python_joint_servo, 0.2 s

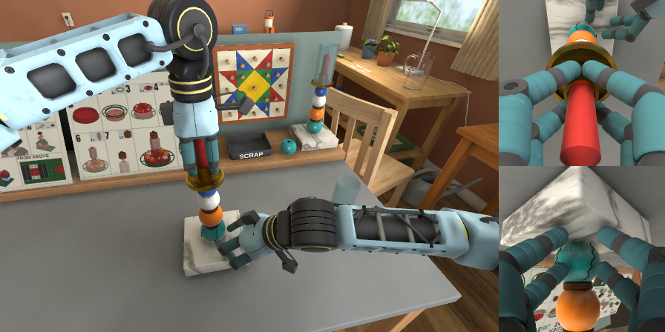R joints 65 55 -79 133 49 -54 -54, 440 -40 62, 47 53 -70, -74 67 1, 23, tips 18 -19 130, 19 20 130, -19 20 131, -19 -20 131. L joints 114 9 -90 70 -69 102 -118, 480 -3 243, 0 0 -100, -100 2 0, 0, tips 19 8 129, 19 -9 129, -19 -8 130, -19 8 129. Torso joints 572. Base. Head -11 38. Camera 137 -18 505, 77 -16 -61, -20 -98 0
right.servo_j([1.142, 0.962, -1.371, 2.327, 0.858, -0.941, -0.936])
right.gripper.move(0.023)
right.move_thumb(0.018, -0.019, 0.130)
right.move_index(0.019, 0.020, 0.130)
right.move_middle(-0.019, 0.020, 0.131)
right.move_ring(-0.019, -0.020, 0.131)
left.servo_j([1.994, 0.150, -1.568, 1.215, -1.203, 1.774, -2.055])
left.gripper.move(0.000)
left.move_thumb(0.019, 0.008, 0.129)
left.move_index(0.019, -0.009, 0.129)
left.move_middle(-0.019, -0.008, 0.130)
left.move_ring(-0.019, 0.008, 0.129)
torso.move(0.572)
base.move(0.000, 0.000, 0.000)
head.move(-0.200, 0.660)

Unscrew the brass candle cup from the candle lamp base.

right.servo_j([1.136, 0.961, -1.378, 2.320, 0.844, -0.939, -0.938])
right.gripper.move(0.026)
right.move_thumb(0.018, -0.021, 0.131)
right.move_index(0.019, 0.021, 0.131)
right.move_ring(-0.019, -0.021, 0.131)
left.servo_j([2.029, 0.151, -1.619, 1.211, -1.152, 1.744, -1.411])
left.move_thumb(0.019, 0.001, 0.126)
left.move_index(0.019, 0.004, 0.124)
left.move_middle(-0.019, 0.006, 0.123)
left.move_ring(-0.019, -0.004, 0.123)
